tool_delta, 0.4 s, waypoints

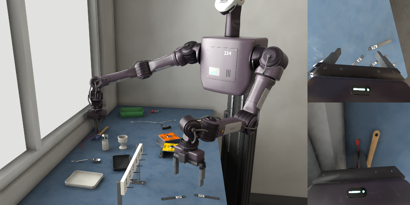R -337 622 1577, -2 100 0, 100 2 1, 5. L 134 575 965, 0 100 0, 71 0 -71, 110. Base. Camera 634, 0 28 96, 100 0 0

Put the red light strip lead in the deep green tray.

R500500501500500500495 L500500500 B500500500
